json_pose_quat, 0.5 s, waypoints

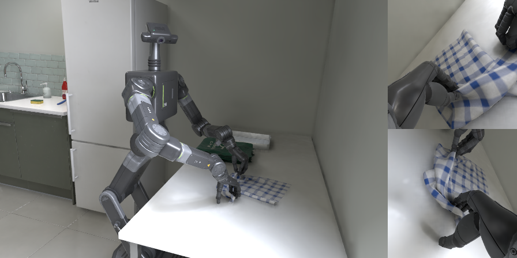R 430 -162 816, 0 0 -100, 47 88 0, 75, tips 15 1 125, 21 92 125, 4 91 125, -13 92 121, -28 94 108. L 453 57 853, 3 -1 -100, -96 26 -3, 0, tips 14 -36 126, 21 -50 125, 3 -51 126, -12 -47 121, -28 -49 109. Base. Camera 629 -1311 1450, -29 92 -26, 95 31 4
{"right": {"position": [0.430, -0.162, 0.816], "rotation": [0.000, -0.242, -0.970, 0.000], "gripper": 0.075, "thumb": [0.015, 0.001, 0.125], "index": [0.021, 0.092, 0.125], "middle": [0.004, 0.091, 0.125], "ring": [-0.013, 0.092, 0.121], "little": [-0.028, 0.094, 0.108]}, "left": {"position": [0.453, 0.057, 0.853], "rotation": [0.010, -0.608, 0.794, -0.012], "gripper": 0.000, "thumb": [0.014, -0.036, 0.126], "index": [0.021, -0.050, 0.125], "middle": [0.003, -0.051, 0.126], "ring": [-0.012, -0.047, 0.121], "little": [-0.028, -0.049, 0.109]}, "base": [0.000, 0.000, 0.000]}

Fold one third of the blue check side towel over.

{"right": {"position": [0.427, -0.168, 0.816], "rotation": [0.002, -0.242, -0.970, 0.001], "gripper": 0.074, "index": [0.022, 0.091, 0.125]}, "left": {"thumb": [0.017, -0.060, 0.117], "index": [0.020, -0.038, 0.121], "middle": [0.004, -0.045, 0.123], "little": [-0.028, -0.050, 0.109]}}
